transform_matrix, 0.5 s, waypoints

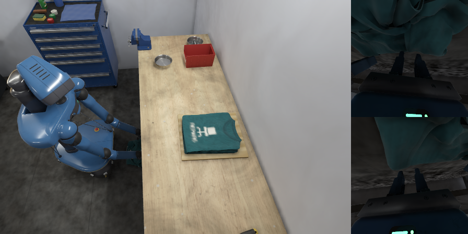R 634 -129 54, 69 13 -71, -19 98 0, 30. L 615 30 55, 56 -27 -79, 43 90 0, 30. Base. Camera 674 -1016 1991, 11 57 -81, 99 -15 3
right matrix: -0.696 -0.192 0.691 0.634 -0.137 0.981 0.135 -0.129 -0.704 -0.001 -0.710 0.054; gripper: 0.030
left matrix: -0.713 0.429 0.555 0.615 0.336 0.903 -0.266 0.030 -0.616 -0.002 -0.788 0.055; gripper: 0.030
base: 0.000 0.000 0.000

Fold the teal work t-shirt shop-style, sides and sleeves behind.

right matrix: -0.683 -0.170 0.710 0.649 -0.118 0.985 0.122 -0.130 -0.721 0.000 -0.693 0.052; gripper: 0.033
left matrix: -0.708 0.429 0.561 0.621 0.334 0.903 -0.269 0.028 -0.622 -0.004 -0.783 0.053
